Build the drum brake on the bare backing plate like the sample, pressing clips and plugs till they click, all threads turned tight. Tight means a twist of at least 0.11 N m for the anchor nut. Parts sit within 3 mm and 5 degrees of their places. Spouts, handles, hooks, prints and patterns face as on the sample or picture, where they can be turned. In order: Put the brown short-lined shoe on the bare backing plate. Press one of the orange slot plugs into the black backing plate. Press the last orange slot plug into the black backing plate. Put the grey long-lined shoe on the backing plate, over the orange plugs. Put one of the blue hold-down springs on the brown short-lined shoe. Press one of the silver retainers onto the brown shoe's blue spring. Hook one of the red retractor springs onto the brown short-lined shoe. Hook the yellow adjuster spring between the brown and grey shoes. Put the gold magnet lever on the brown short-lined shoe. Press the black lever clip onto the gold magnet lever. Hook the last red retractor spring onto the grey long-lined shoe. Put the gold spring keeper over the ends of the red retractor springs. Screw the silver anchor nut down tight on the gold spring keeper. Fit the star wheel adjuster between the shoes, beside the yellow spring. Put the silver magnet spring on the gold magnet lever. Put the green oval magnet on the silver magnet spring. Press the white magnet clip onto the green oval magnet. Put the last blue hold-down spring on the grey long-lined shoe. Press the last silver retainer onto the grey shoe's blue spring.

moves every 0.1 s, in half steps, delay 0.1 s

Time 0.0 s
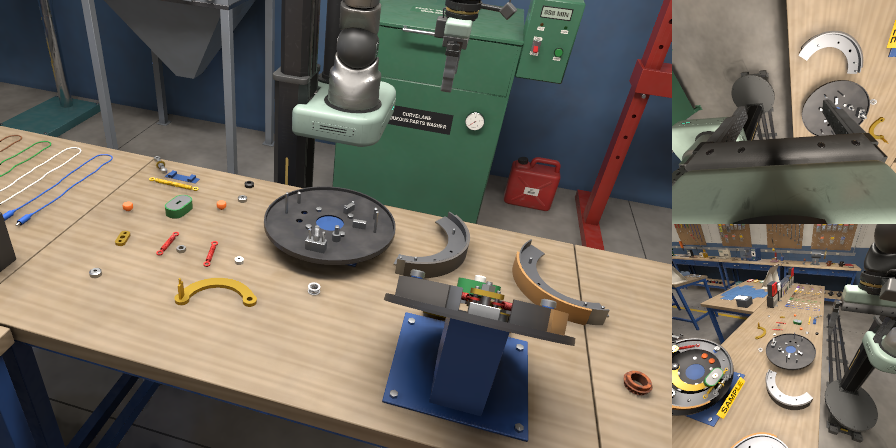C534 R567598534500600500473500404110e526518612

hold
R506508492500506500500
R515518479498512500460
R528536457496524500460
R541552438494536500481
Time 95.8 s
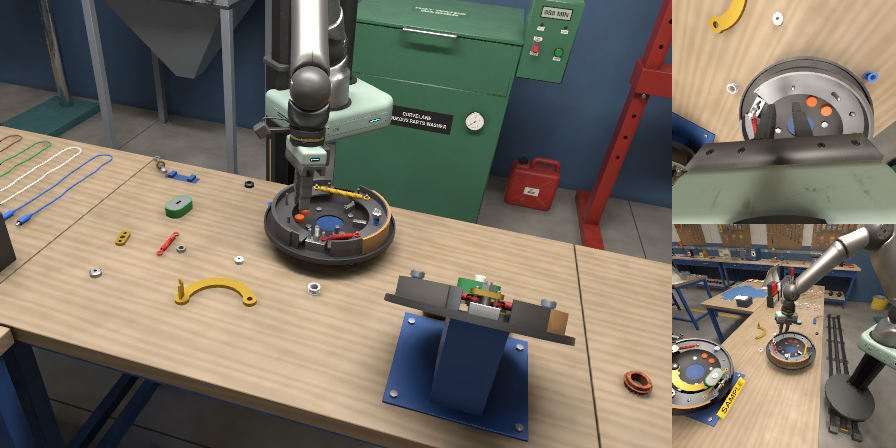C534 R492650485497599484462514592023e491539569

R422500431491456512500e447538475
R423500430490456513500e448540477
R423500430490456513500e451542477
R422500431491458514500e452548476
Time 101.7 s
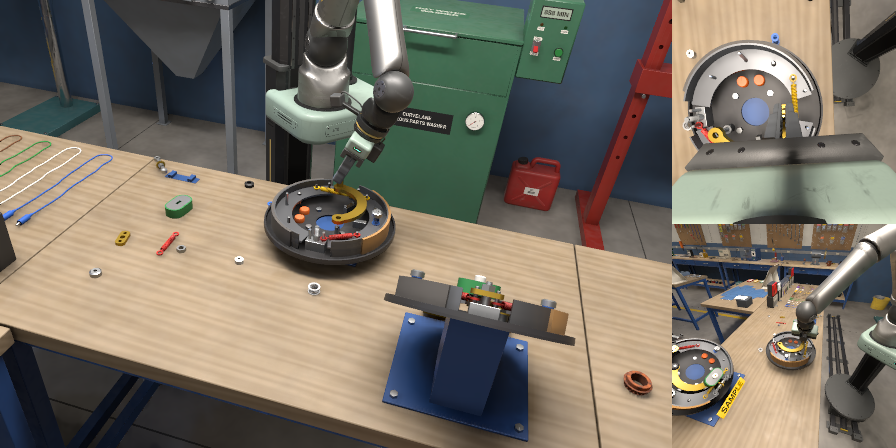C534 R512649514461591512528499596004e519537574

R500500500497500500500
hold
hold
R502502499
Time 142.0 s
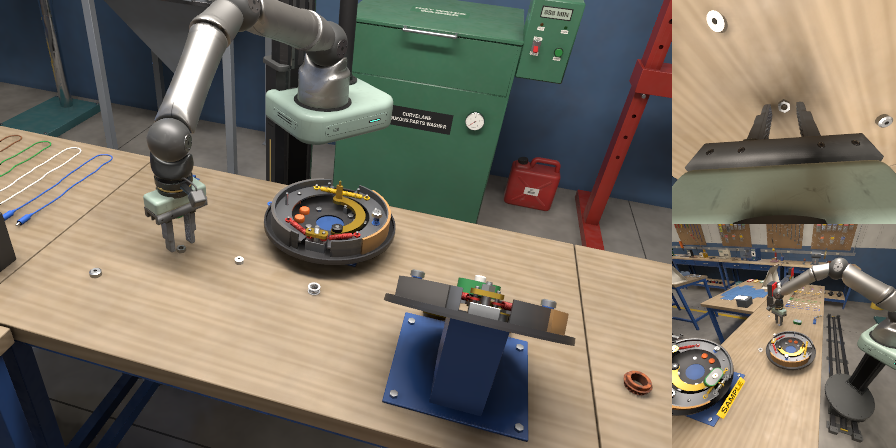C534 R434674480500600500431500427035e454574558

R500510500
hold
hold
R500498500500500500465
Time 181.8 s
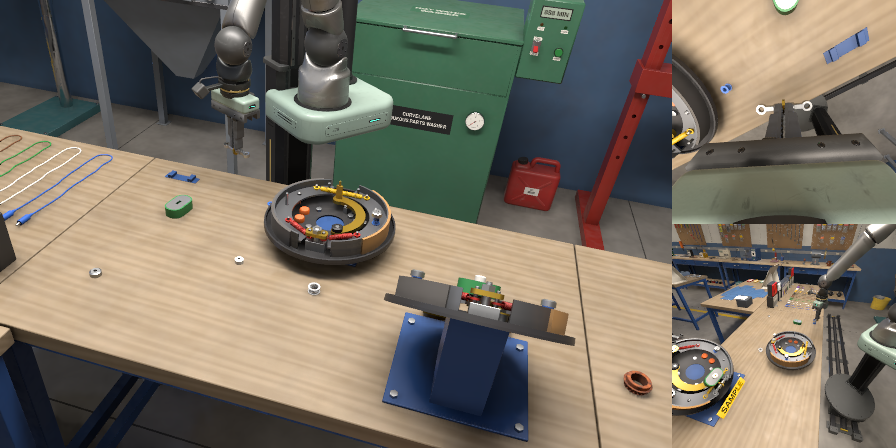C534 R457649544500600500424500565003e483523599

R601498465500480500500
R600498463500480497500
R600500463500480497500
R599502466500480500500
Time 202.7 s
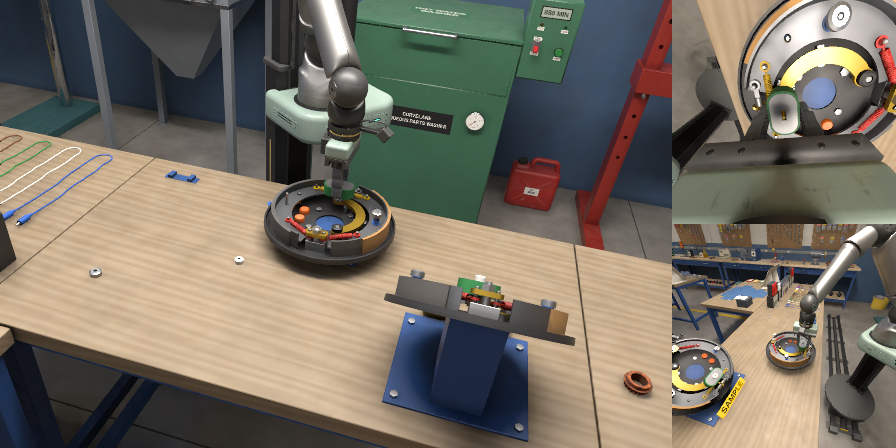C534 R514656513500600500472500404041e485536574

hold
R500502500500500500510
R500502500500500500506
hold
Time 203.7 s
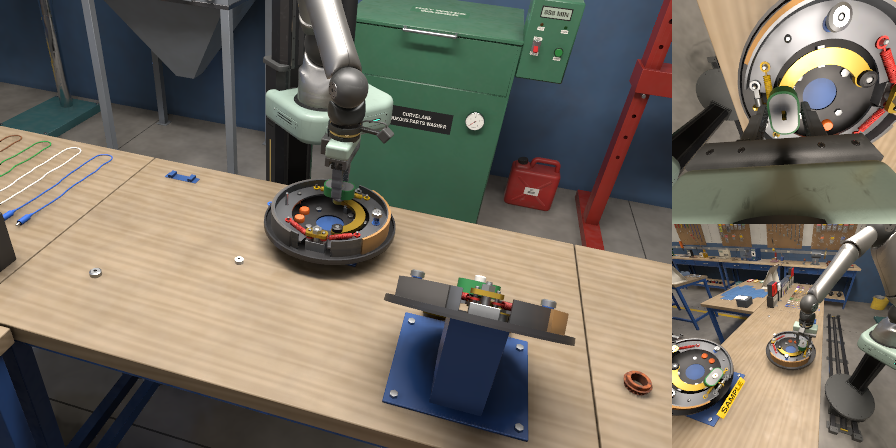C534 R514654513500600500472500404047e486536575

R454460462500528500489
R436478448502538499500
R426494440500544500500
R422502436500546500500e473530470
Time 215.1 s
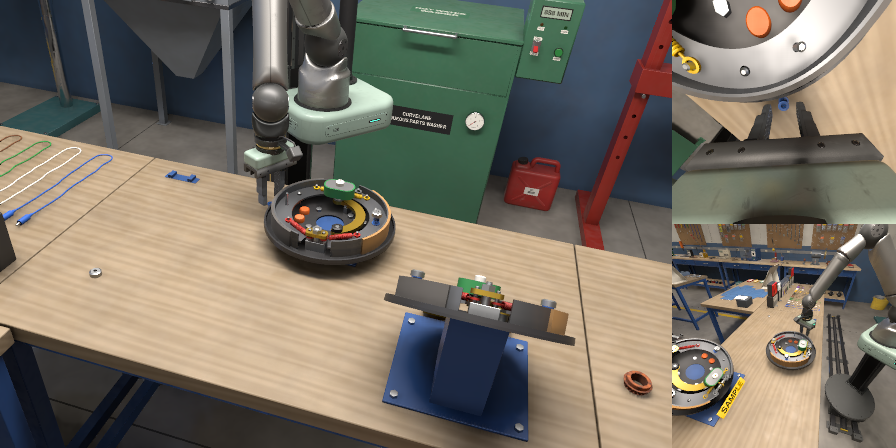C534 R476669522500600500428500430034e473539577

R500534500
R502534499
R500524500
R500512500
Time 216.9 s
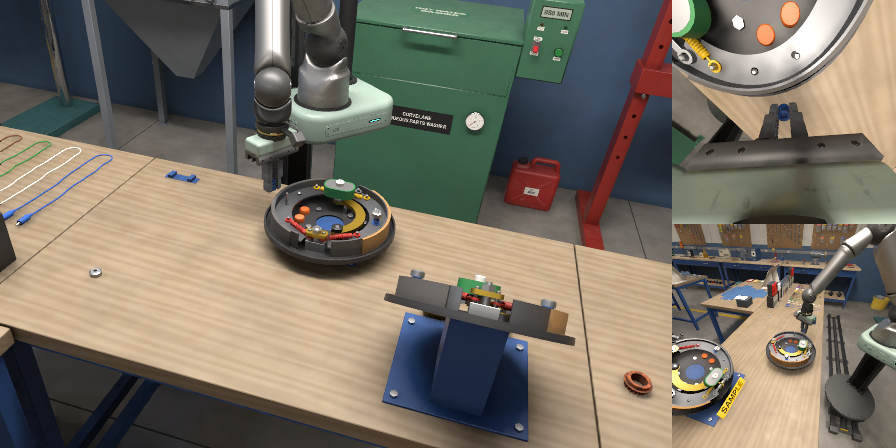C534 R477658519500600499431500428014e474535581

R533458441500474500500e505510484
R534488442500474500500
R525502457500482500500
R515502474500490500500
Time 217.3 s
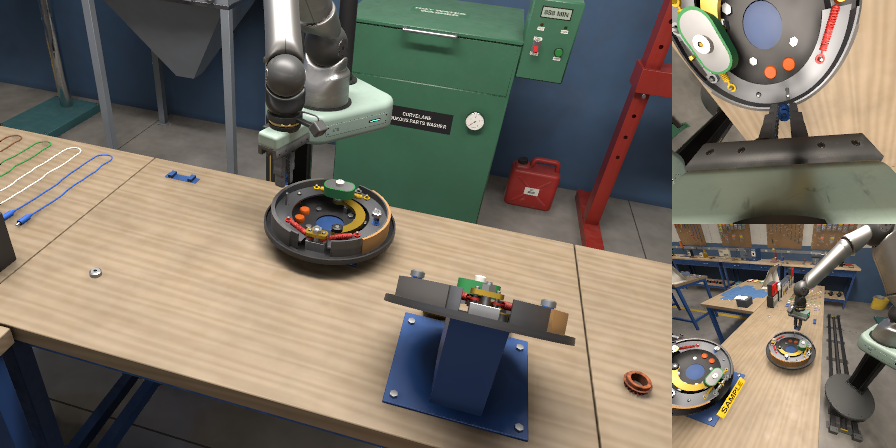C534 R485650507500600500446500416014e475536579

R507500490
R502500496500498500500
hold
hold
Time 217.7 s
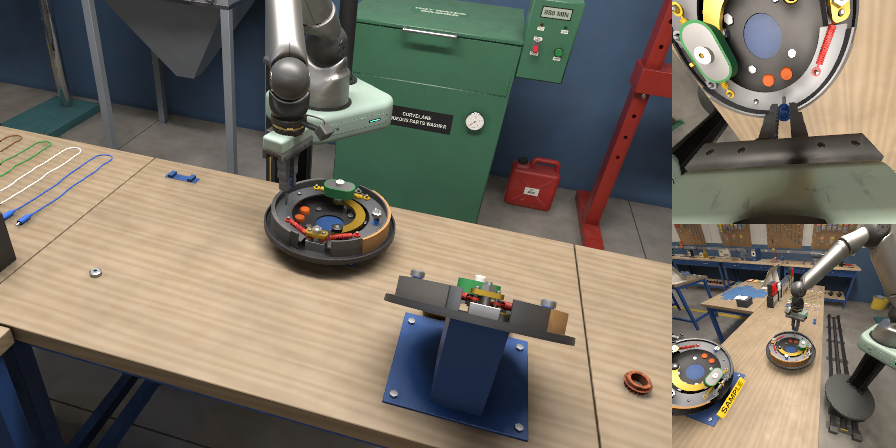C534 R486650505500600500449500414014e476538577

hold
R500506500
R498512501
R498514501
R500512500
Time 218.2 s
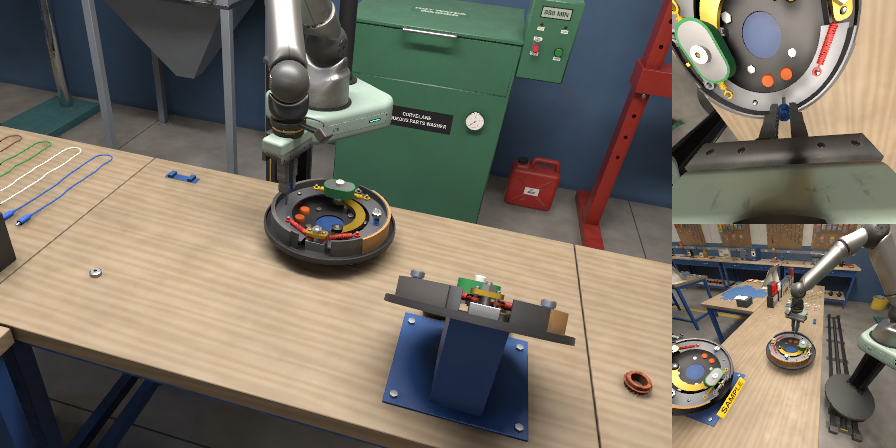C534 R486652505500600500449500414014e475538576

R500512500
R500512500
R500518500
R500526500
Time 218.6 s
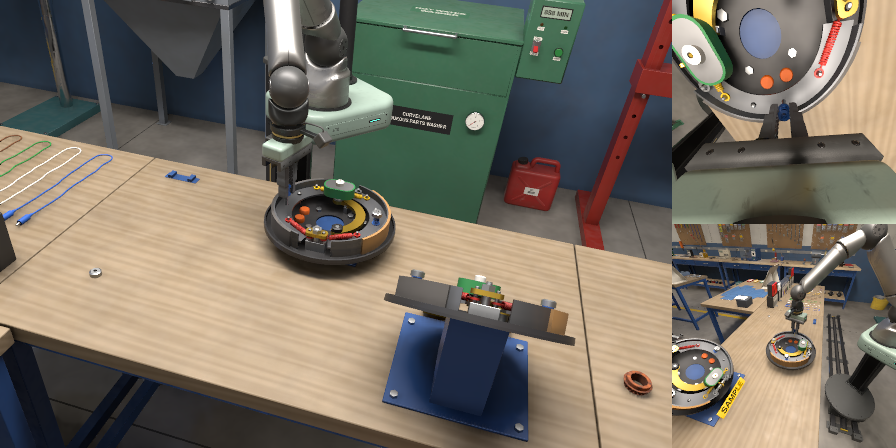C534 R486655505500600500449500414014e475539575

R500530500
R500528500
R500516500
hold
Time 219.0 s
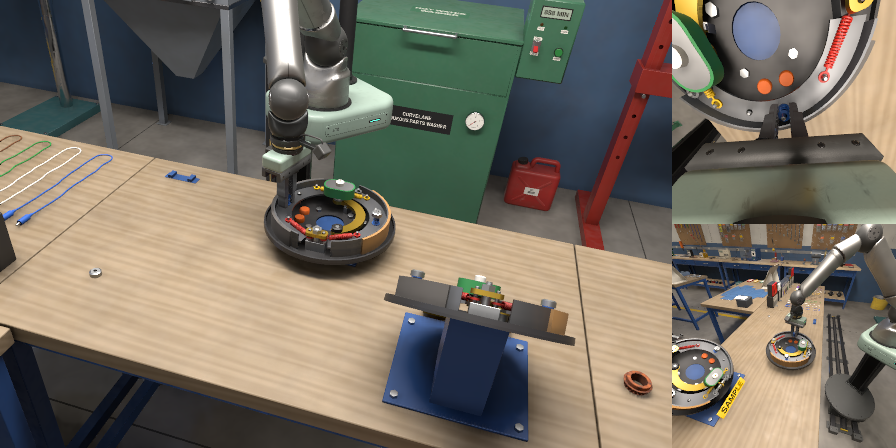C534 R486661505500600500449500414014e475542572

hold
R500502500500500500510
R500502500500500500507
hold
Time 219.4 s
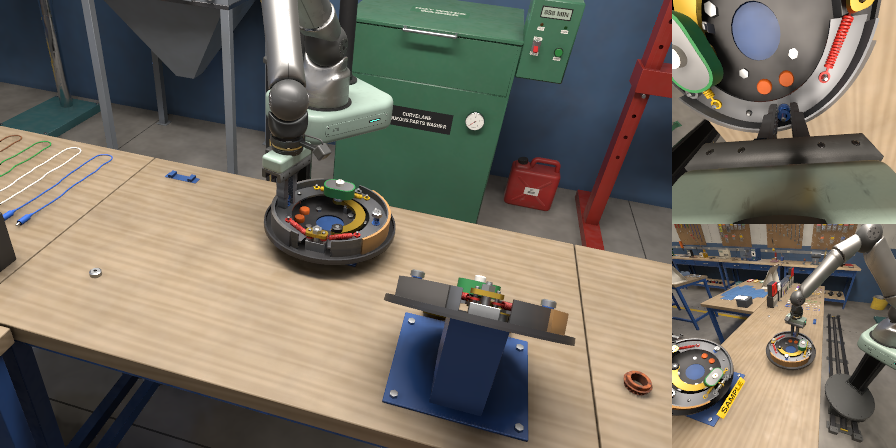C534 R486661505500600500449500414024e475542572

hold
hold
hold
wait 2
R500470500
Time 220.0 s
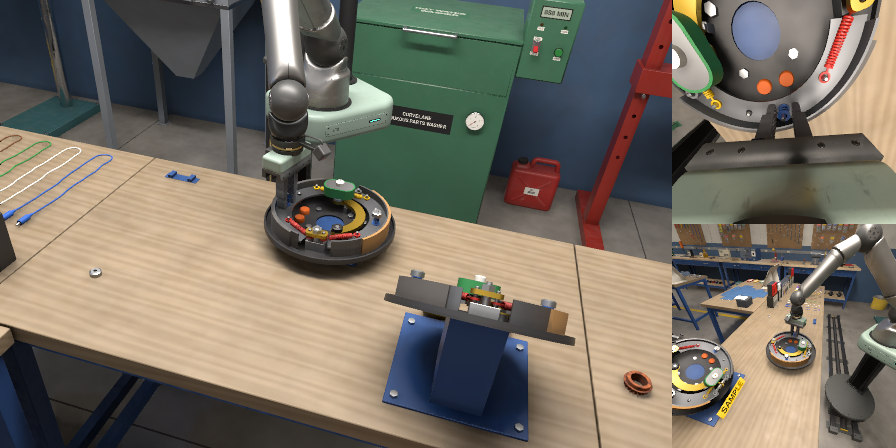C534 R486661505500600500449500414021e475542572

R496440498500502500500
R470434483496512501500
R442448466491526502518
R421472457488534501500
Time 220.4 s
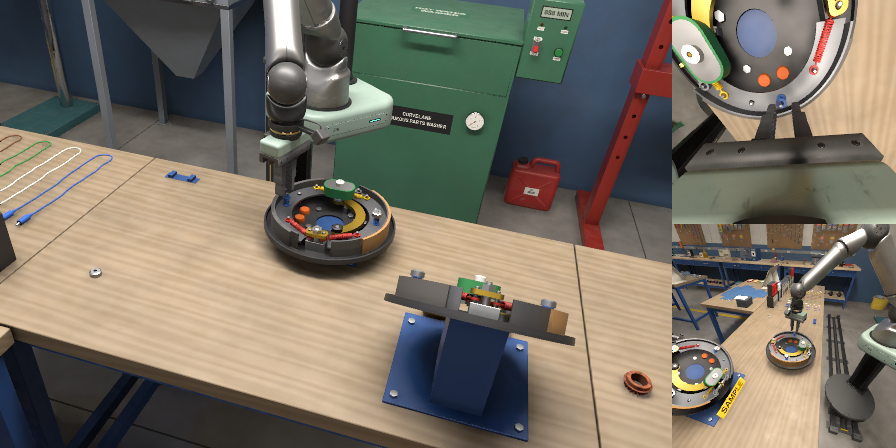C534 R483651503500600499445499416021e475538576

R411490451488538501500
R406500448488540501500e469524485
R407500449486538501500
R407500449484538499500
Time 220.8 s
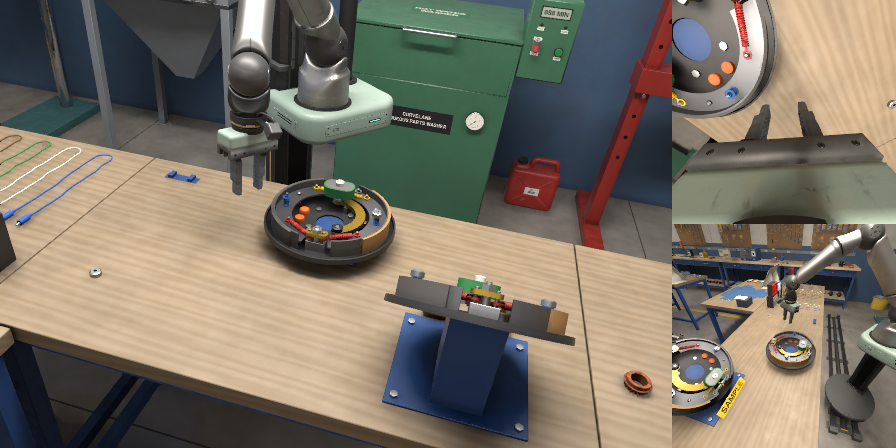C534 R464647493497600491424492436039e470541575

R409500448486540498500
R409500448485538496500
R409500448485538496500
R407502449485538496500
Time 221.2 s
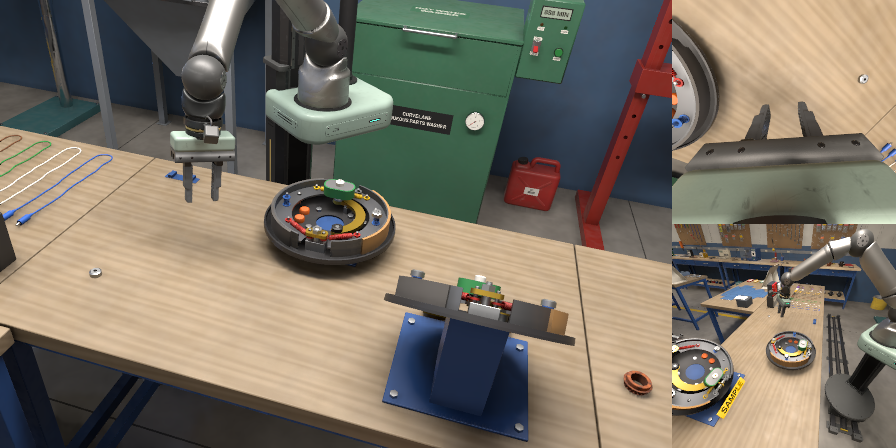C534 R443647481495598481408488462039e464548571

R407506449484538495500
R409510451484538492500
R410518450484536492500
R413528450485536494500
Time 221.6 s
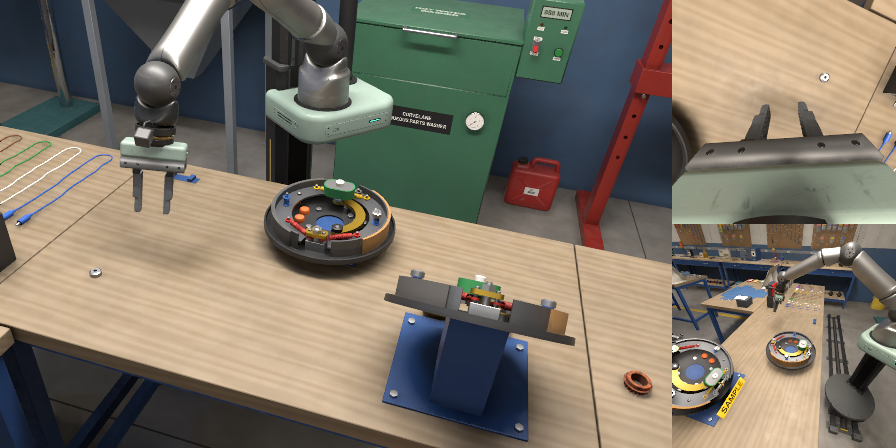C534 R423648470493596472401490493039e457559565

R418538454485534494500
R429552458485528494500
R441562467488524494500
R461564477492516496500
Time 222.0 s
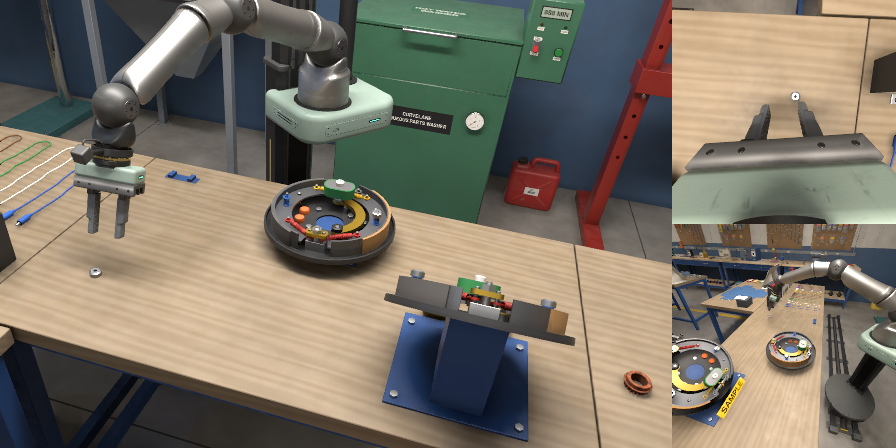C534 R405657459490593464402496519039e450578558

R480558487496508498500
R494540495497504500500
R499524498
R500512500
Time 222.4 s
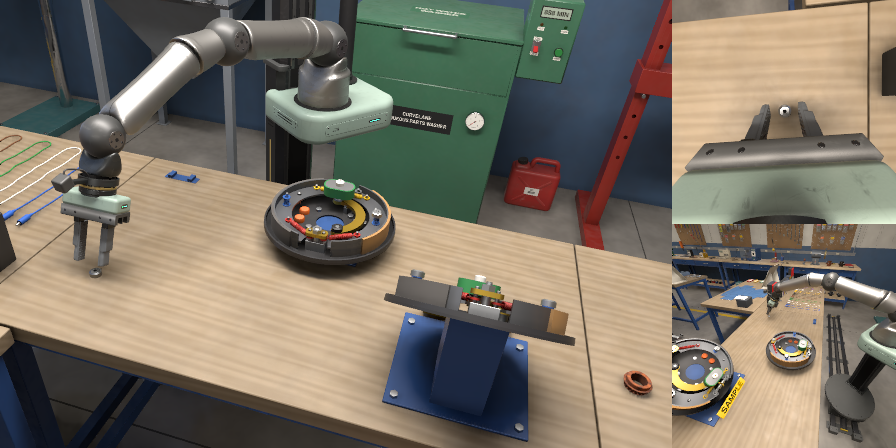C534 R399669456489591461404500527039e448592555

hold
hold
R500498500
hold
hold
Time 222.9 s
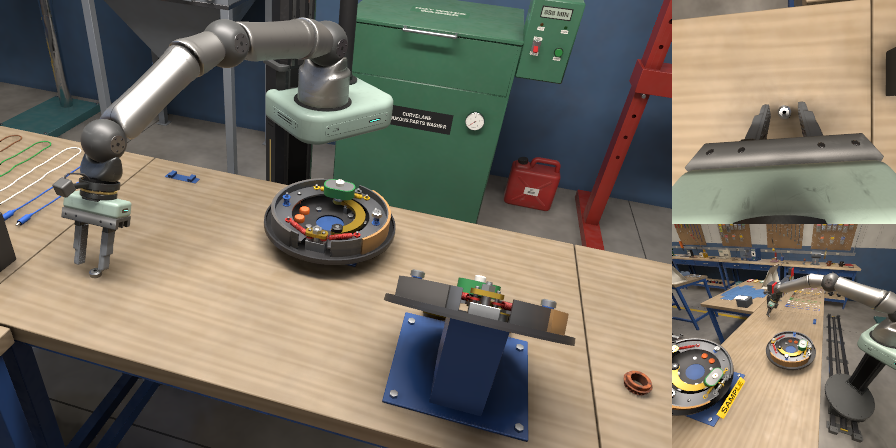C534 R399670456489591461404500527039e448593555

R500512500
R500524500
R500524500
R502516499
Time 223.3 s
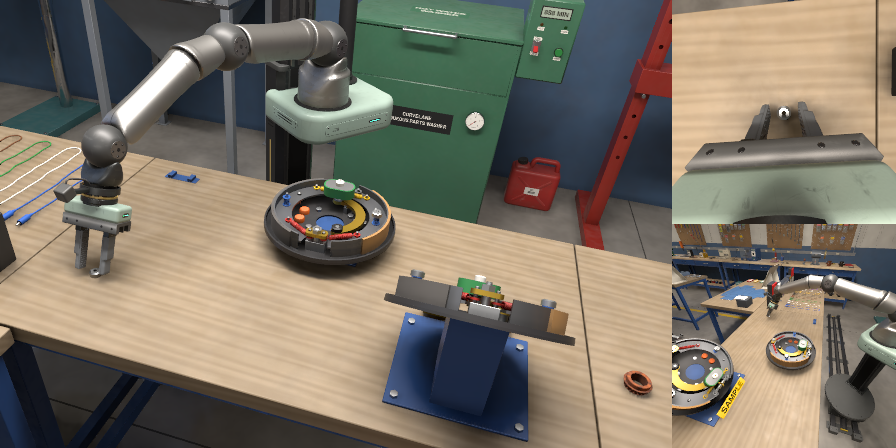C534 R399673456489591461404500527039e448594555

R503510500
hold
R498500501
hold
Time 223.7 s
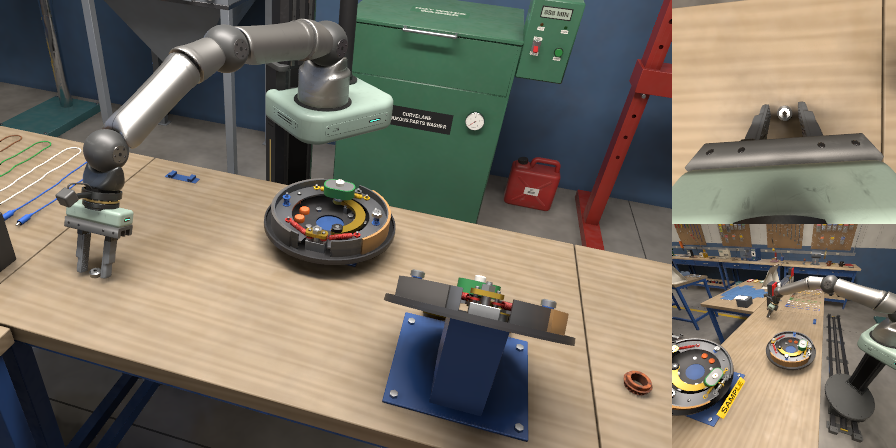C534 R399675456489591461404500527039e448595555

R500500500500500500460
hold
hold
hold
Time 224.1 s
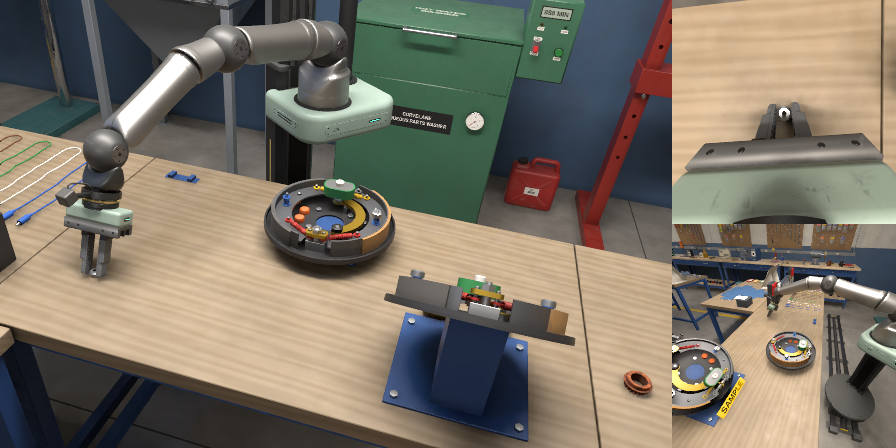C534 R399675456489591461404500527020e448595555

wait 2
R500480500
R504458502
R521432512
R540418520e509398528
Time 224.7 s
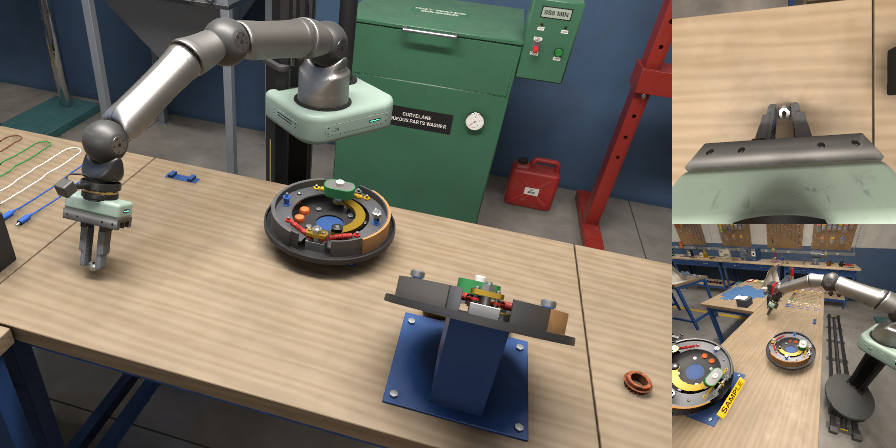C534 R400669457489591461404500527020e448592555

R559422533e517386537
R575442541e533386538
R587456547
R593470551
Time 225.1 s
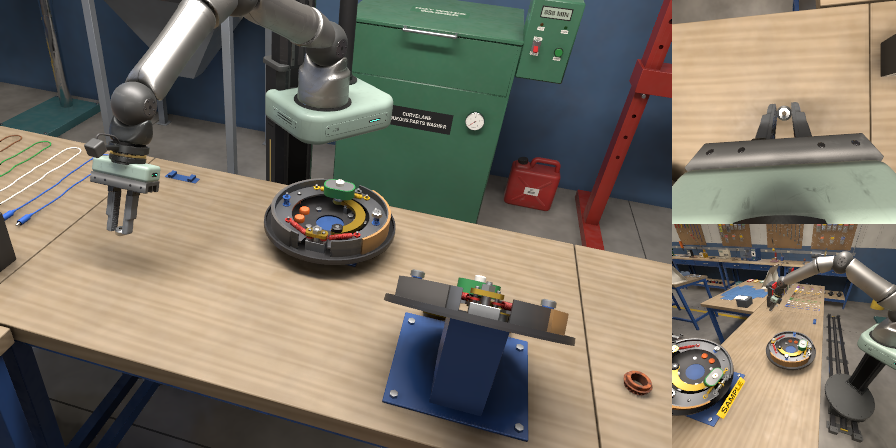C534 R414653464488591460404499527020e453567563

R594482552
R595488551
R597494553
R597498553
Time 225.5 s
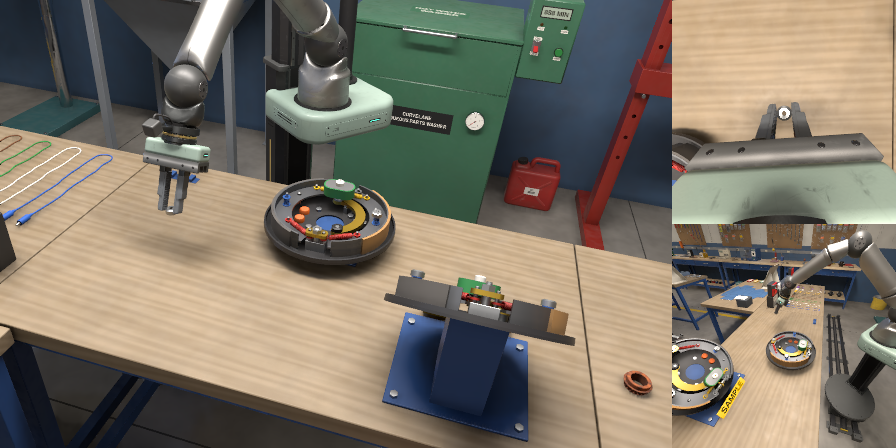C534 R435649476488591460404499527020e464548570

R595500551
R598500552
R598500552
R595502551
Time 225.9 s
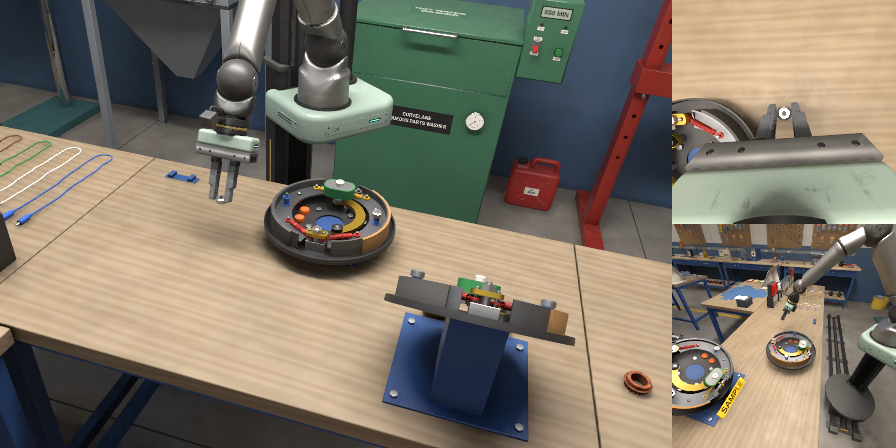C534 R457649488488591461404500527020e478537576

R593502551
R589500549
R578500542
R562500534
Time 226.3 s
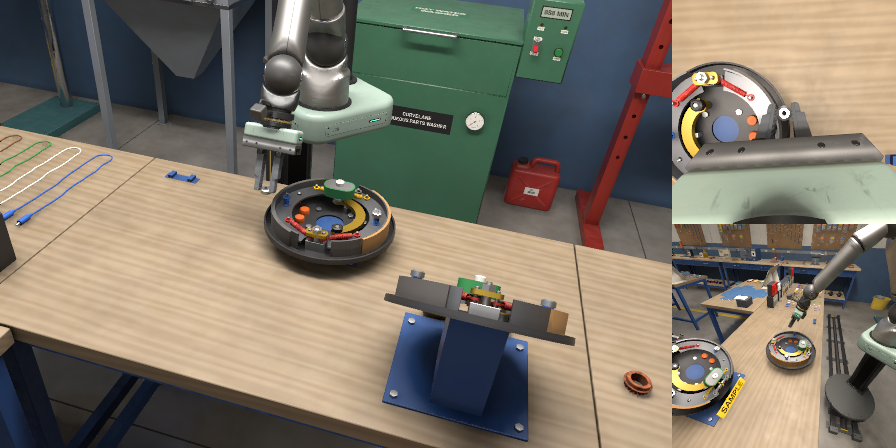C534 R477649499488591461404500527020e493530582

R541500522
R524500512
R511500504
R504500502
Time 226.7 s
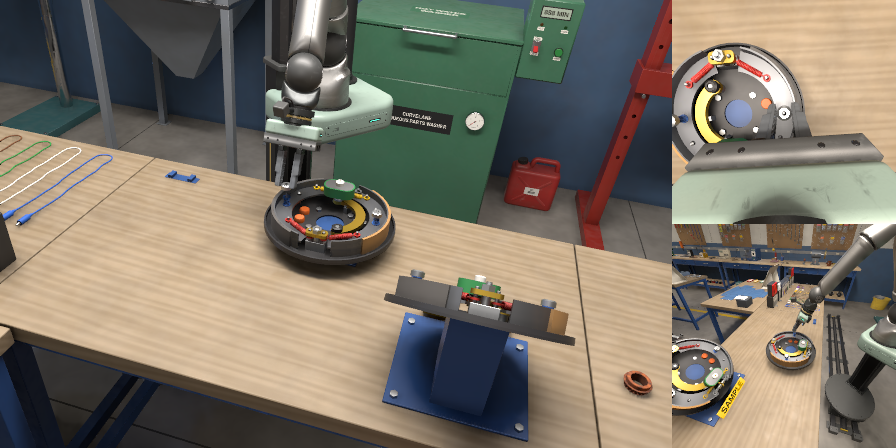C534 R485649503488591461404499527020e500527585

hold
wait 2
R500504500
R500510500
R500512500
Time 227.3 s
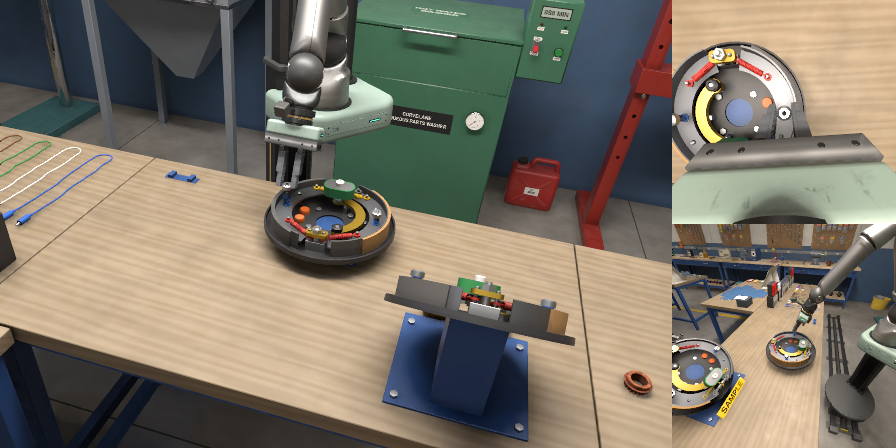C534 R486649504488591461404500527020e501527585

R500512500
R500512500
R500512500
R500512500
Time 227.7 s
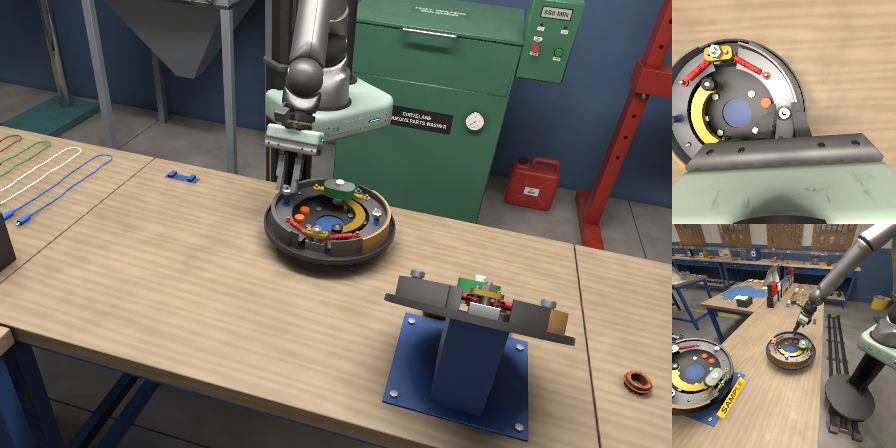C534 R486652503488591461404500527020e501529583

R500512500
R500514500
R501518502
R501524502
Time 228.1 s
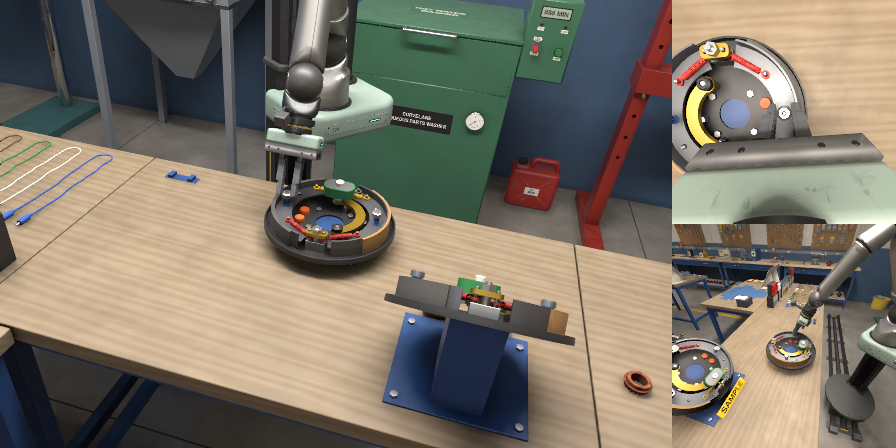C534 R486654503488591460404500527020e501529581

R501530502
R500530500
R500530500
hold
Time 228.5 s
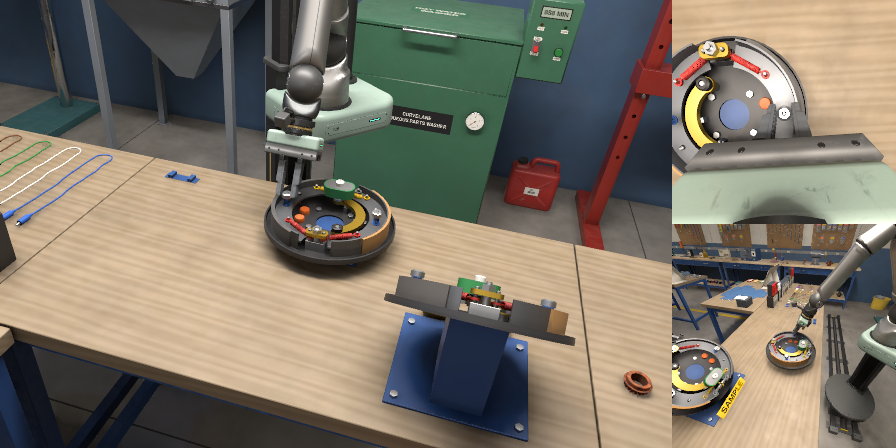C534 R486655503488591459404500527021e502530581

hold
hold
R501516502
R501508502
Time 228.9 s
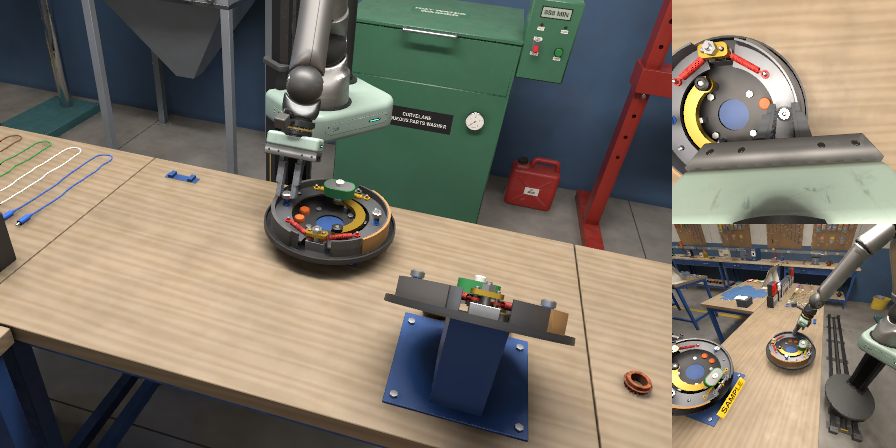C534 R486655503488591459404500527020e502530581

R501502502
R501498502
R501496502
hold
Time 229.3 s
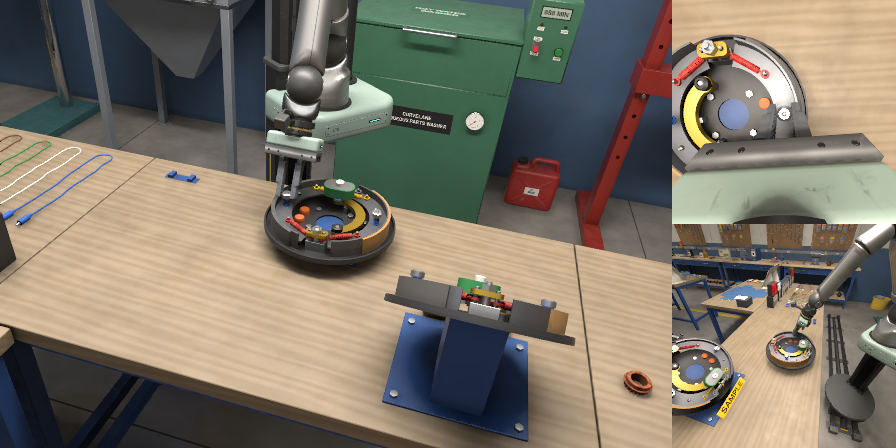C534 R486655503488591461404500527020e502530581

hold
R501496502500500500510
R501496502500500500506
hold
hold
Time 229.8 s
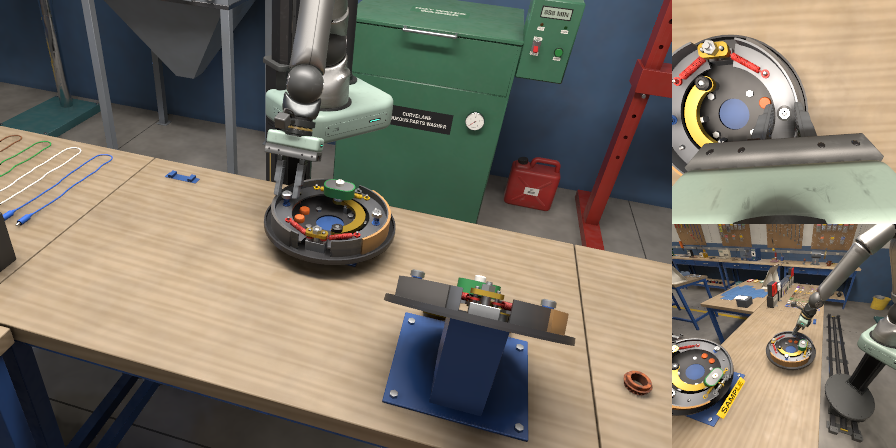C534 R486655504488591460404499527026e502530581

hold
hold
R500482500
R500458500
R501428502502500499500
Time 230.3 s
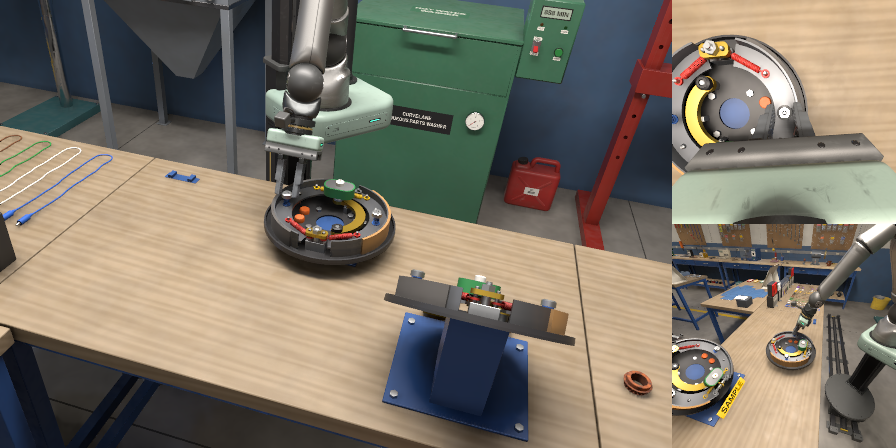C534 R486653503488591461404499527026e501529582

R506406501504500499540
R511394502504500499540
R518396504506500498540
R528400507512500496540
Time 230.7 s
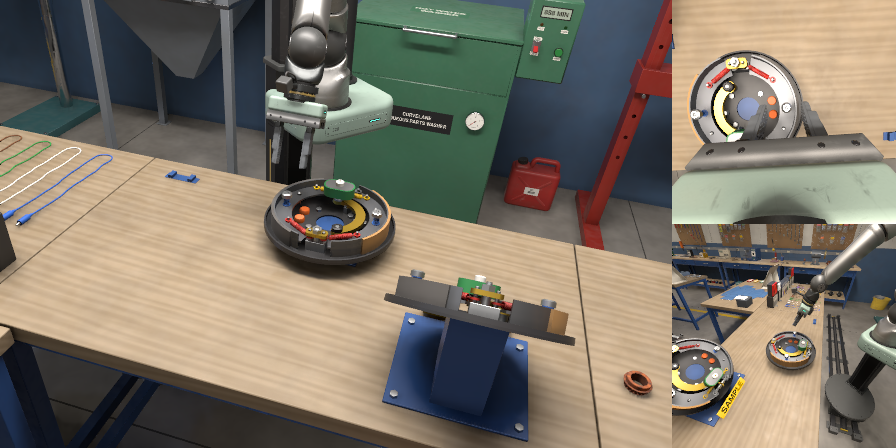C534 R487634504489592463404500527063e500522596

R544410509521500495538
R569440516528500491500
R583470521534500489500
R580490520534500489500e504512465
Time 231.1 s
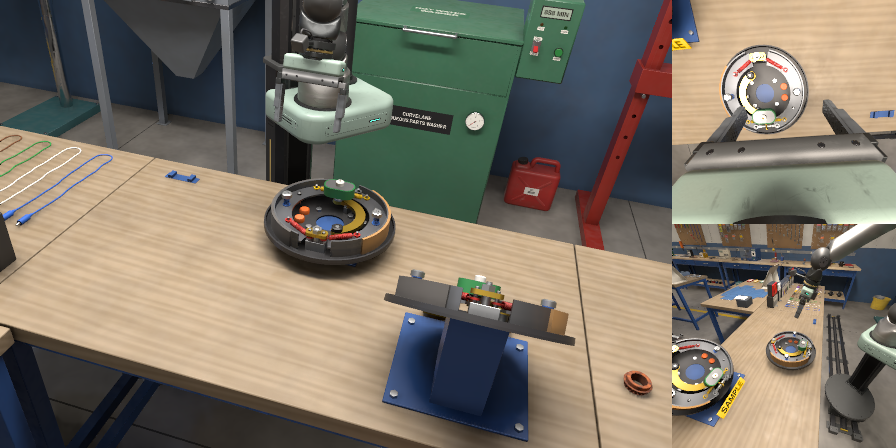C534 R497615507493597476404500527110e502520603

R566500516528500491500e501514464
R544504512521500495500
R528502507512500496500
R512500503
